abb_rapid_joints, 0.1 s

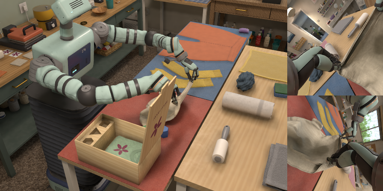R joints 90 33 -60 58 123 -67 -42, 653 0 145, 32 10 -94, -3 99 10, 0, tips 12 34 105, 19 40 105, 3 39 106. L joints 70 51 -40 90 72 -89 68, 654 202 142, 13 -1 -99, -99 7 -13, 0, tips 12 -33 105, 19 -43 106, 3 -41 104. Torso joints 218. Base. Camera 1076 -1083 1004, -39 71 -58, 89 46 -3
T_ROB_R: MoveAbsJ [90.5,33.1,-59.7,58.4,122.9,-67.4,-41.8], vmax, fine, tool0;
T_ROB_R: g_MoveTo 0.0;
T_ROB_R: Set_thumb [11.8,34.1,104.5];
T_ROB_R: Set_index [18.7,39.8,104.7];
T_ROB_R: Set_middle [3.2,39.0,105.7];
T_ROB_L: MoveAbsJ [70.1,50.7,-39.8,90.3,72.4,-89.4,68.2], vmax, fine, tool0;
T_ROB_L: g_MoveTo 0.0;
T_ROB_L: Set_thumb [11.9,-33.1,105.3];
T_ROB_L: Set_index [18.8,-43.1,105.8];
T_ROB_L: Set_middle [3.1,-40.7,104.3];
Set_torso [218.3];
Set_base [0.0,0.0,0.0];

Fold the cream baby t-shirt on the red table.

T_ROB_R: MoveAbsJ [88.7,31.5,-59.9,56.4,119.4,-63.7,-43.8], vmax, fine, tool0;
T_ROB_R: g_MoveTo 0.4;
T_ROB_R: Set_thumb [17.6,69.9,82.7];
T_ROB_R: Set_index [13.4,16.3,89.9];
T_ROB_R: Set_middle [5.3,25.9,97.9];
T_ROB_L: MoveAbsJ [68.9,48.7,-40.7,87.3,68.0,-86.3,67.8], vmax, fine, tool0;
T_ROB_L: Set_thumb [17.6,-71.0,82.8];
T_ROB_L: Set_index [14.8,-18.1,91.1];
T_ROB_L: Set_middle [4.6,-29.8,97.7];
